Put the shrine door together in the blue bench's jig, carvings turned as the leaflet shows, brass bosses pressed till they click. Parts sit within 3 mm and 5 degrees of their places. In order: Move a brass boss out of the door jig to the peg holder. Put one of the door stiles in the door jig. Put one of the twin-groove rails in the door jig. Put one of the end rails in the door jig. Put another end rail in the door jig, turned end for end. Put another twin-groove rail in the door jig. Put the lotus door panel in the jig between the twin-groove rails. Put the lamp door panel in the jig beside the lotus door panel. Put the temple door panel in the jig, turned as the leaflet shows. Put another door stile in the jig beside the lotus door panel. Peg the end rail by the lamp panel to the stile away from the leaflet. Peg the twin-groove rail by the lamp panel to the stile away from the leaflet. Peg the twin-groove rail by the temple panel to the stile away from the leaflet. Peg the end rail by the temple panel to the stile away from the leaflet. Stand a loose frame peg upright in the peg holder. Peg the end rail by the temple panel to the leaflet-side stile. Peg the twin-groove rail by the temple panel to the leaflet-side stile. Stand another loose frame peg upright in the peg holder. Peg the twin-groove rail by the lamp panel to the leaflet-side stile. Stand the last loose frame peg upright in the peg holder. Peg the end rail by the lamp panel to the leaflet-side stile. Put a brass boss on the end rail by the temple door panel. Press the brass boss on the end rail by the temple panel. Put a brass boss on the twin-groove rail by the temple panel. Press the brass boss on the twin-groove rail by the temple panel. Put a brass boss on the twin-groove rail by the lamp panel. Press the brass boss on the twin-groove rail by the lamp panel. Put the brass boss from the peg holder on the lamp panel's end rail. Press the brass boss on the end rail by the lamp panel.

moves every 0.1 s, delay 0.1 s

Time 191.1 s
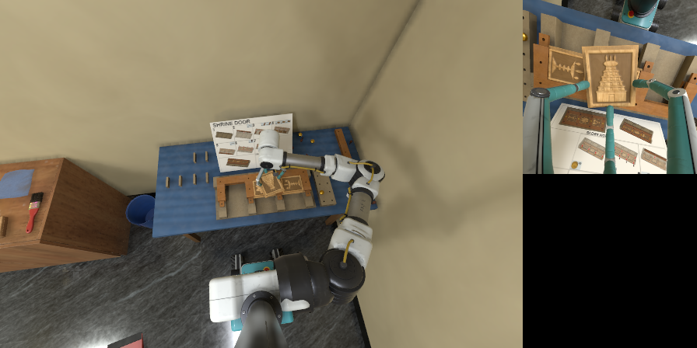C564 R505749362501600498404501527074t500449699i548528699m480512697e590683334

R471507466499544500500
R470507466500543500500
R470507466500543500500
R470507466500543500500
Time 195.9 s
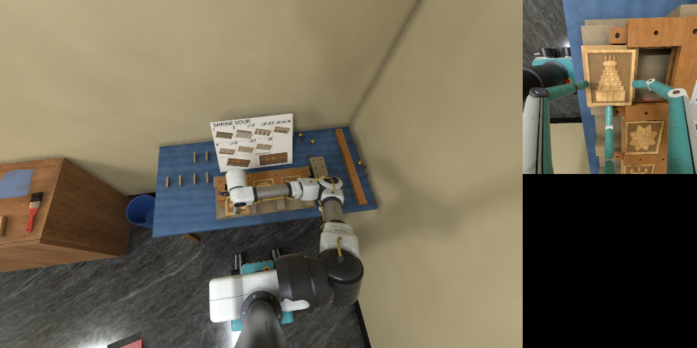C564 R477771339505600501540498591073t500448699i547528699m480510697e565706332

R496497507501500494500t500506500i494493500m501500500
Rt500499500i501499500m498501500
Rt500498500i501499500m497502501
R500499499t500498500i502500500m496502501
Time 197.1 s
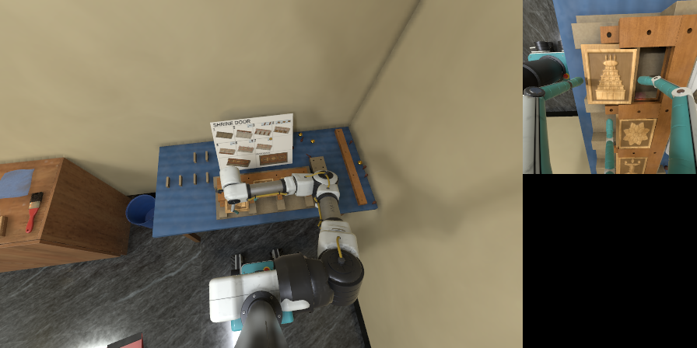C564 R477771341510600501540495591115t500436699i559534699m448530699e561703334

R498494494509501496500i496498500e492487508
R497490489516501492500e480475516
R496489486521502489500e469465521
R496492486521502489500e462466519
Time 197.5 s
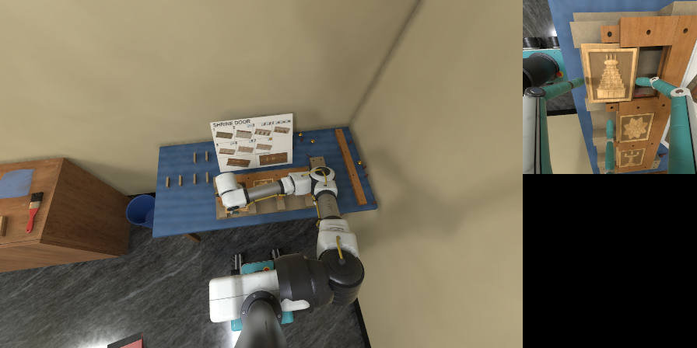C564 R477768339517597516540479589112t500438699i554532699m447531699e555697338

R496499492516501492500e470476512
R496505500
R496506510
R496503517
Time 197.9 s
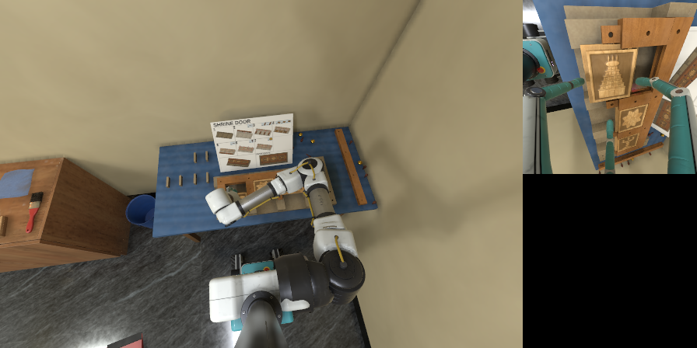C564 R477769339524593529539464585112t500438699i554532699m447531699e548691341

R496500521
R496499524
R497500523
R497499521t500502501
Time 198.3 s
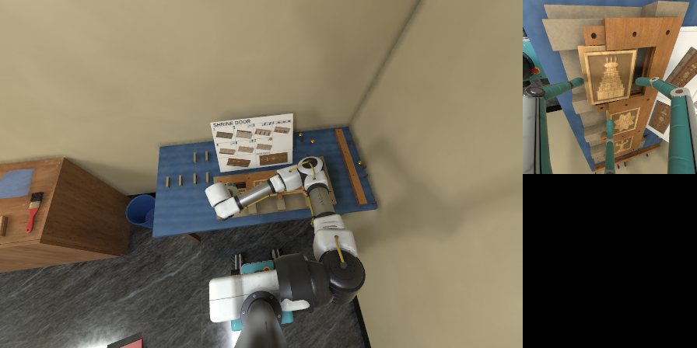C564 R476769347524593529539464585112t500437699i554532699m447531699e548690342

R497499518t500501501e500493503
R497499515
R497499513
R497499511
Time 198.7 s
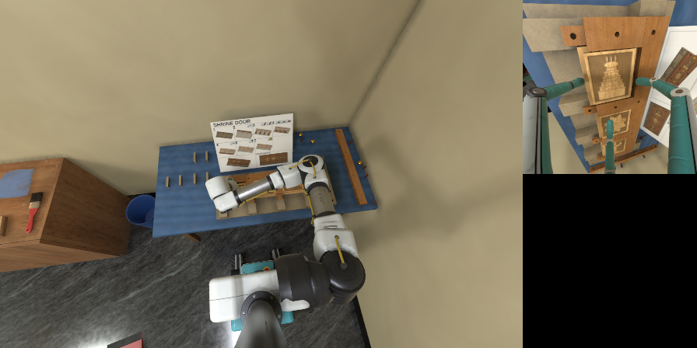C564 R475769353524593529539464585112t500438700i554532699m447531699e547688342

hold
R499499502
R499499499t500502499
R499499498
hold
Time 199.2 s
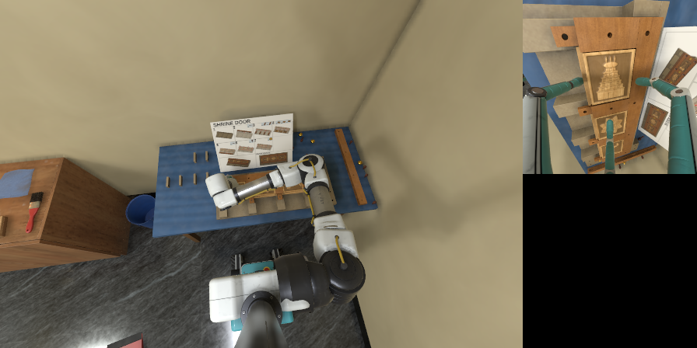C564 R474769355523593529539464585112t500437699i554532699m447531699e547687343

R499499498
Rt500502500
hold
Rt500502501
hold
R500494497
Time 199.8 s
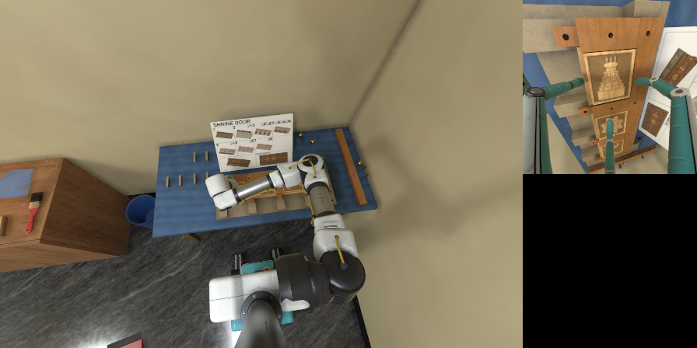C564 R474769354523593529539464585112t500438699i554532699m447531699e547687342

R500487494
R507481495499496500500t500499500i495497500m505497500
R520482500497488499500i490494500m510494500
R537486507495478498500i489494500m511494500e548477504
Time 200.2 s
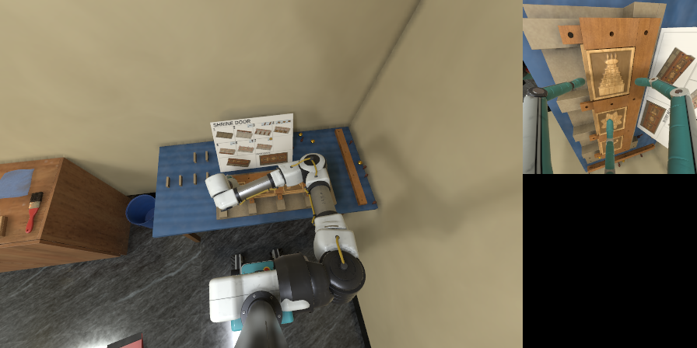C564 R477764354522593529535465587104t500438700i549529699m452528699e551685343

R552493513493468497500i489494500m511494500
R561497518492462496500t500501500i499499500m501499500
R565500519492459496500t500508500i494496500m506496500
R566501520492458497500t500501500i498499500m502499500e581471479
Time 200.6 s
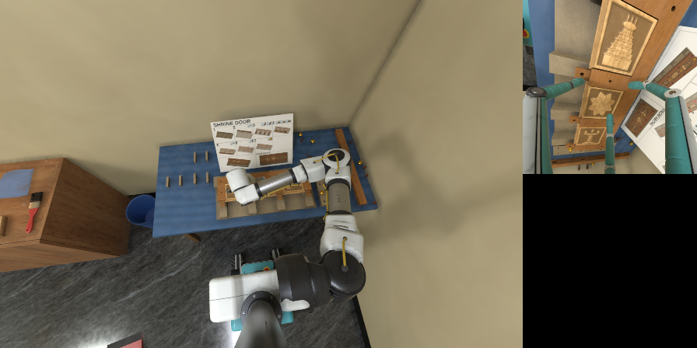C564 R495763359514595529495472596090t500440700i541524699m460523699e575676342

R566501521491458497500t500504500i496498500m504498500e577469474
R566501521491457496500t500508500i497498500m502499500e571469470
R566501521491457496500t500511500
R565501521492457496500t500511500
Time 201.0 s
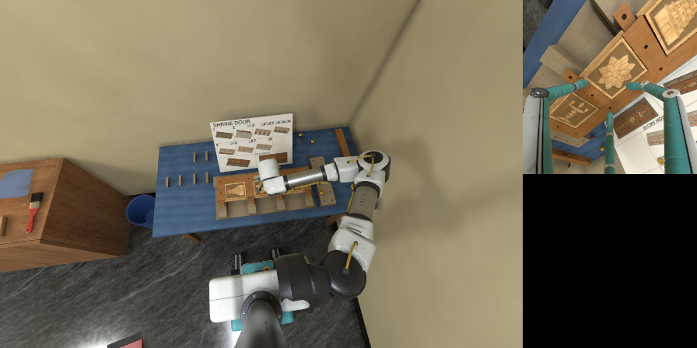C564 R517764367504597523448483584077t500449700i536521699m464521699e599666333

R565500522492458496500t500503499i495497499m505497499
R565500522492458496500t500510498i485492497m515491497
R565501522491457496500t500504500i501501500m499500500e533481472
R565501522491457496500e524483478
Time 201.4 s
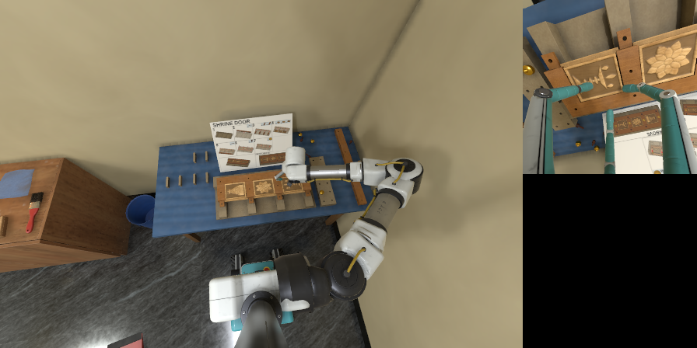C564 R539765374499599514414492550056t500460699i527516698m473516698e614659322

R564500522491457496500t500499501e518486482
R564500522492459497500e512490488
R564501522492461497500e509493490
R565501522494469497500e507496492
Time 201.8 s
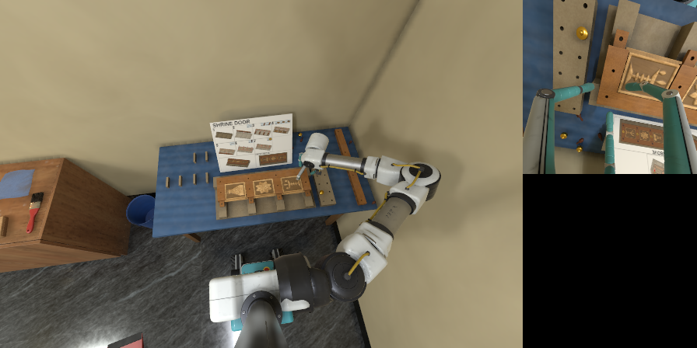C564 R561766381498600503400498504069t500459700i536521699m464520699e619655317

R565500522497481498500e508500491
R566501520e508501491
R567501520
R567500520
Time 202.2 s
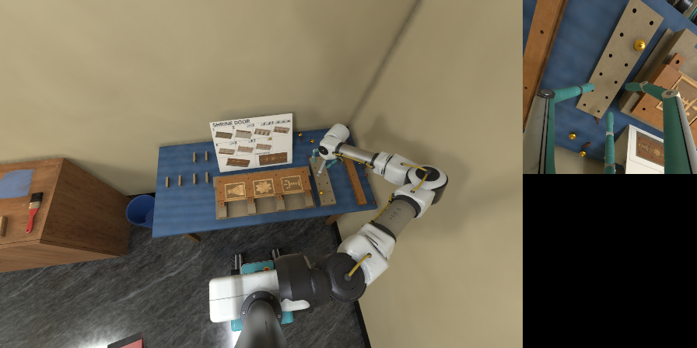C564 R584767389499600500401499487069t500459700i536521699m464520699e621655314

R567501520
R566502520
R566503520e494506507
R561508519e489510513
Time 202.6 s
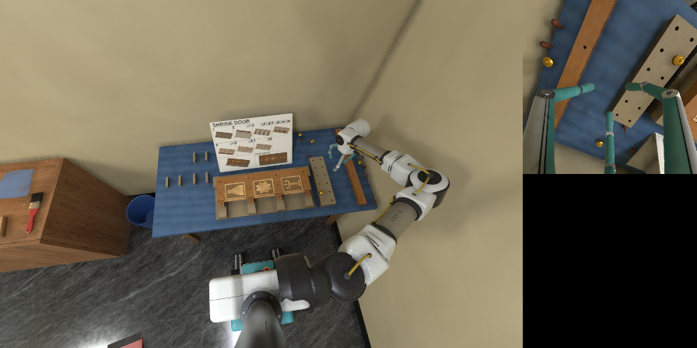C564 R604768396499600500401499487069t500459700i536521699m464520699e622657313

R552515516e485513517
R538522511
R524524507
R512520503
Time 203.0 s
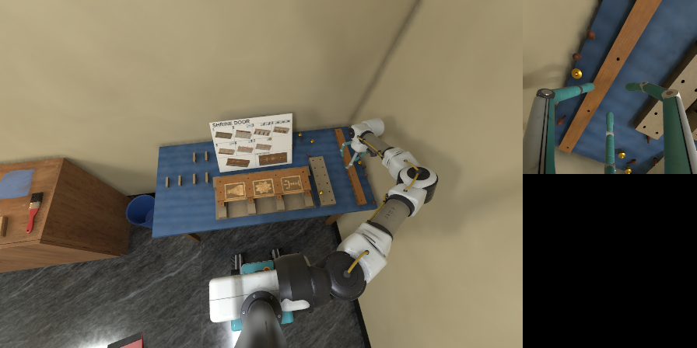C564 R622775402499600500401499487069t500459700i536521699m464520699e617662318

R504512500
hold
hold
hold
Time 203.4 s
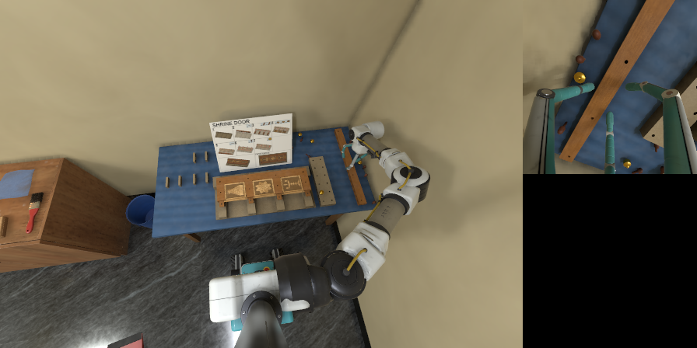C564 R623778402500600500401500487069t500459700i536521699m464520699e615664319

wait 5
R498497498
hold
hold
R499497498
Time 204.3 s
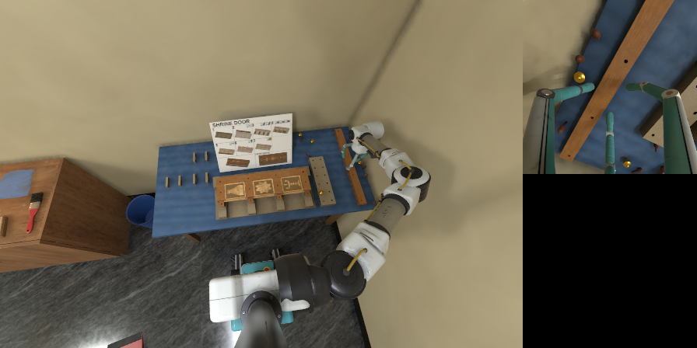C564 R623778402500600500401500487069t500459700i536521699m464520699e616663319

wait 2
R498506498
R498513498
R498519499
R498518499500500499500
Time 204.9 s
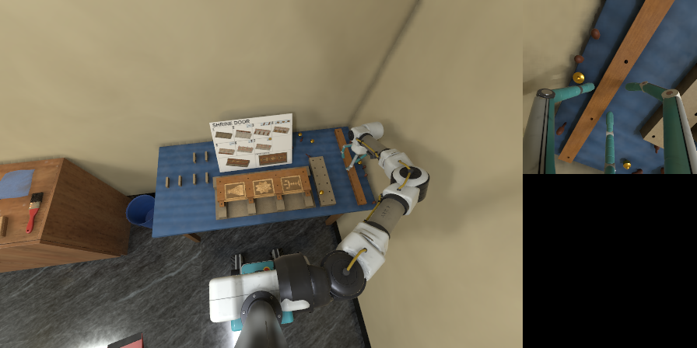C564 R623781402500600500401500487069t500459700i536521699m464520699e614666320

R498512498
hold
hold
R499498498t500503500i498499500m502499500
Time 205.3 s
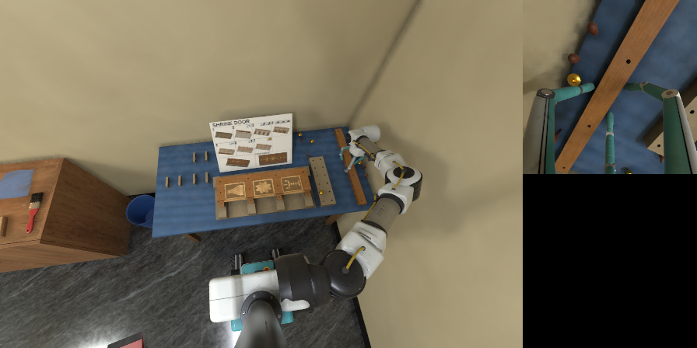C564 R623785402500600500401500487069t500459700i536521699m464520699e613668321

Rt500505500i496498500m504498500
Rt500505500
Rt500505500i496498500m504498500
Rt500505500i496498500m504498500
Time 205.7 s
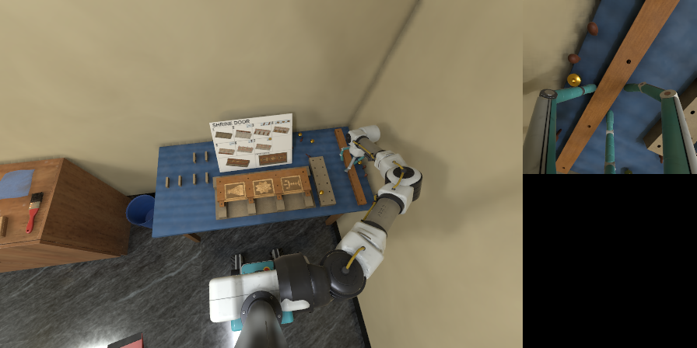C564 R623785402500600500401500487060t500464700i532519699m468518699e613668320

Rt500500499i496498500m504498500
Rt500499500i496497500m504498500
Ri496497500m504498500
Ri496497500m504498500
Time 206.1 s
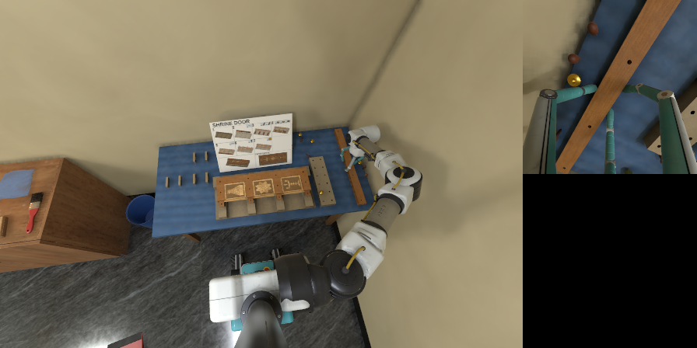C564 R623785402500600500401500487052t500464700i527515699m473516699e613668320

Ri496498500m504498500
Ri496498500m504498500
Ri496498500m504497500
Ri496497500m504497500
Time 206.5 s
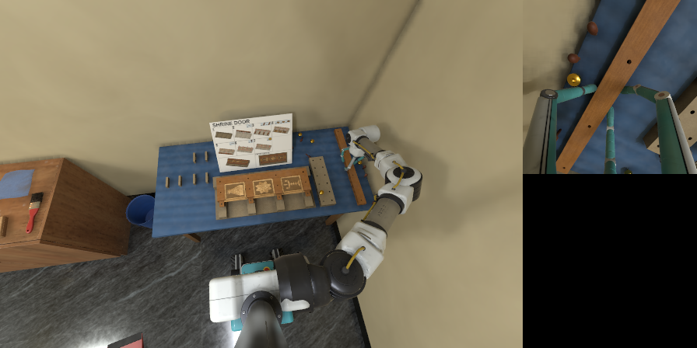C564 R623785402500600500401500487048t500464700i523514699m477514699e613668320

Ri496497500m504497500
Ri496497500m504497500
Ri496497500m504496500
Ri495496500m505496500
hold
Ri495496499m505496499
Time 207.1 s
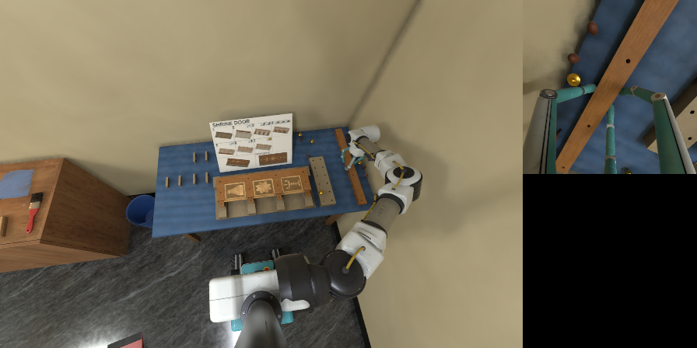C564 R623785402500600500401500487041t500462700i518511700m482512700e613668321

Ri494496499m506496499
Rt500501499i494496499m506495499
Ri495496499
Rt500501500i495495500m505495500
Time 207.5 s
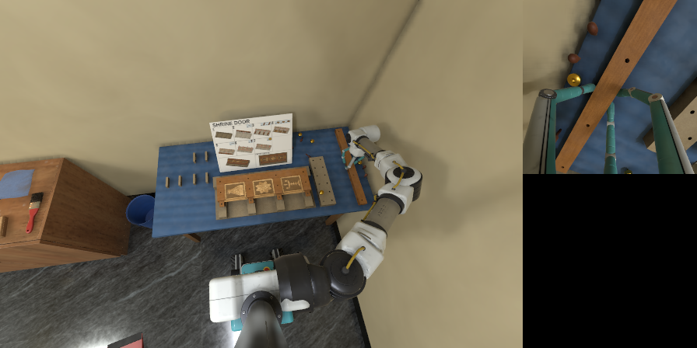C564 R623785402500600500401500487035t500461699i513509700m486510700e613668321

Rt500501500
Rt500501500i495495499m505495499
Rt500501500i494495499m506495499
Rt500501500i494495499m506495499
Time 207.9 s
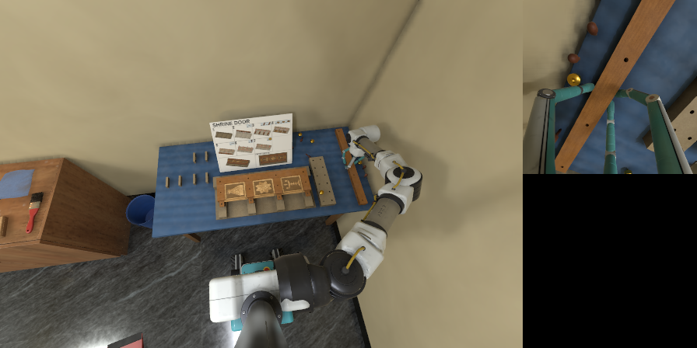C564 R623785402500600500401500487031t500459700i510507700m490508700e613668321

Rt500501500i494495499m506495499
Rt500501500i494495499m506495499
Rt500502499i497497498m503496498
Rt500510498i490492495m511492495
Rt500518496i481487490m519487490
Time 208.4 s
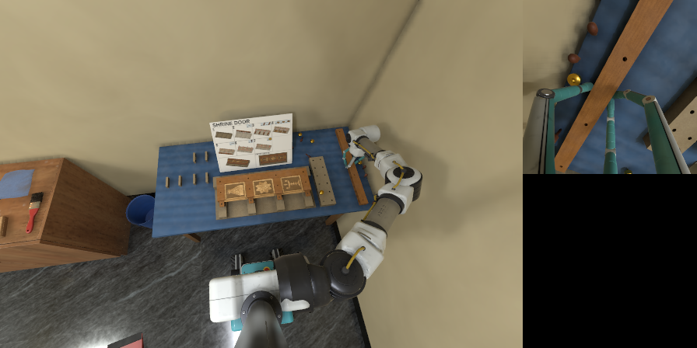C564 R623785402500600500401500487026t500457699i505505700m495505700e613668321

Rt500523495i476485487m524484487
hold
hold
R496490495500501500500t500521496i478484488m522484488
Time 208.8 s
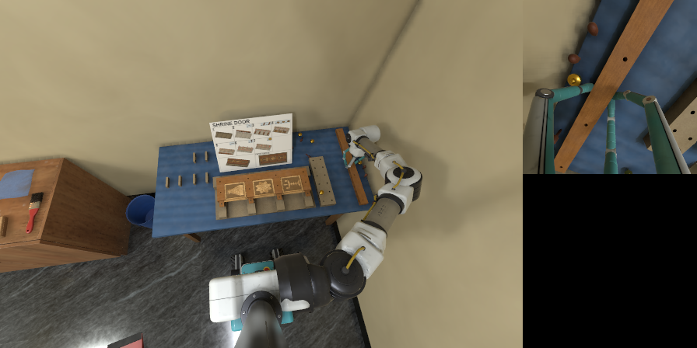C564 R623785402500600500401500487024t500459699i504505699m496505699e613668320

R491482491500503500500
R479477479500509500500e520482481
R467478465500515500500e526478474
R456481456500519500500
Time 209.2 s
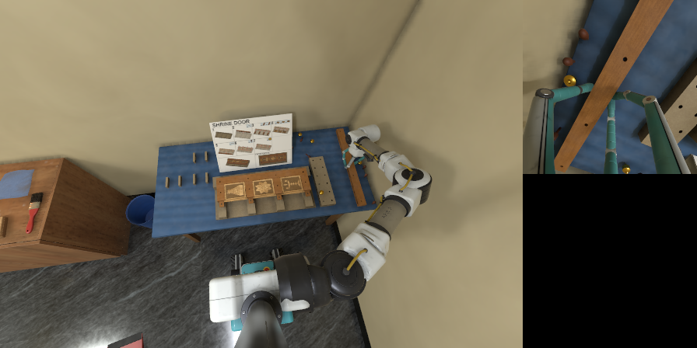C564 R617780396500600500400500496024t500459699i504505699m496505699e619662314

R452483452500521500500
R451484451500521500500
R451484451500522500500
R452484451500522501500
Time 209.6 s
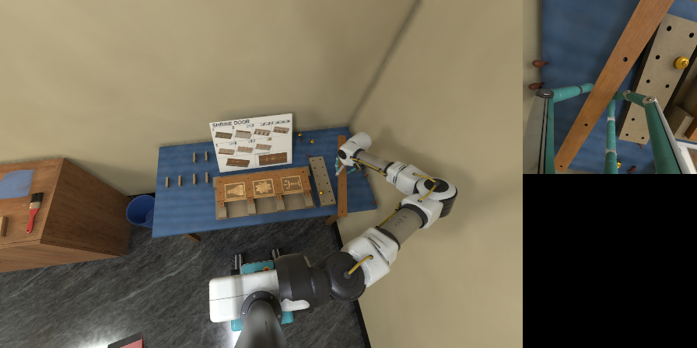C564 R601775380501600500402501520024t500459699i504505699m496505699e628658303

R451485451499522501500
R452485451499521501500e511496481
R451485451499521500500
R451485452500522500500
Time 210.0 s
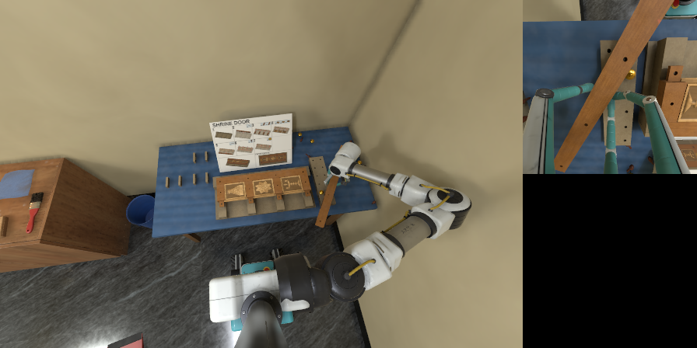C564 R585770364500600500410500544024t500459699i504505699m496505699e632657296

R449485453500522500500
R446487458500523501500
R442489464499523501500
R438492471499523500500e486502526
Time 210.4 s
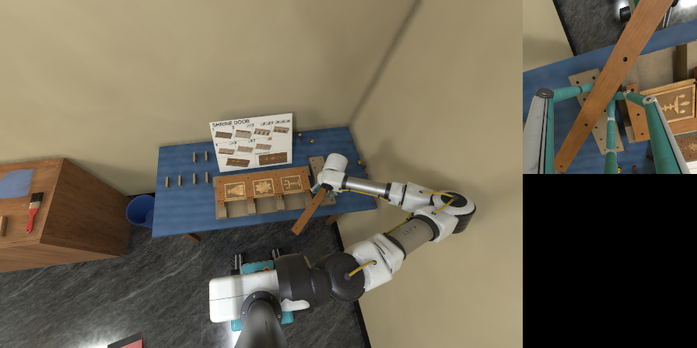C564 R570767351500600501423500564024t500459699i504505699m496505699e633657295

R435494477499522500500e479502536
R433495483499522500500e472504543
R432497487500522501500e466505546
R431498490500522501500
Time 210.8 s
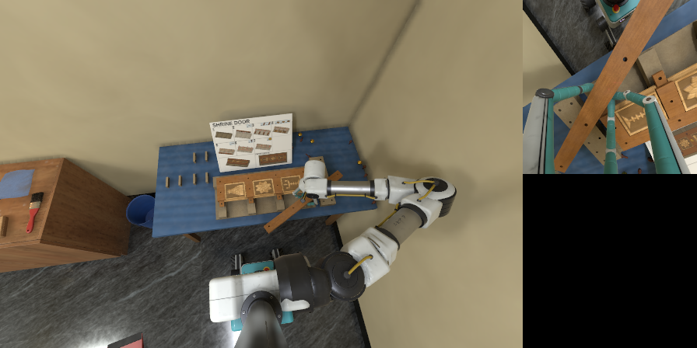C564 R545765343501600500445501584024t500459699i504505699m496505699e623659311

R431498491500522501500
R432498491500522500500
R434498491500522500500
R439500492500522500500e456512534
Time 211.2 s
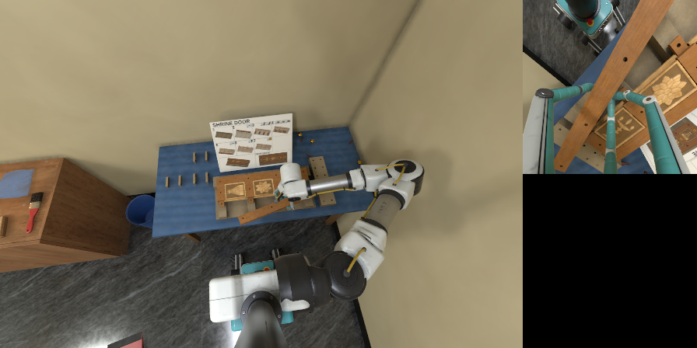C564 R523765340501600500468500595024t500459699i504505699m496505699e607663327

R447502493500520501500e460510527
R459505494500514501500
R470507495
R482505497
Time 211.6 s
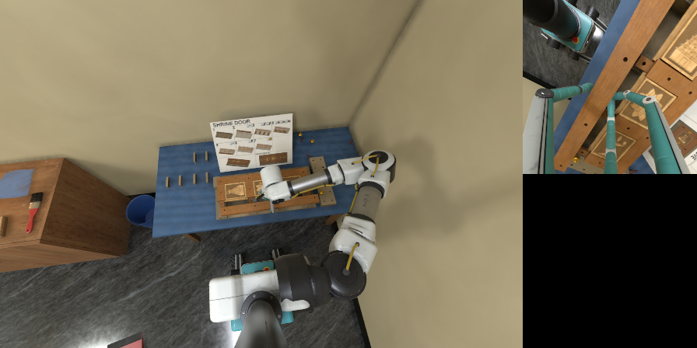C564 R508767338500600500486500599023t500459699i504505699m496505699e594667335

hold
hold
hold
hold
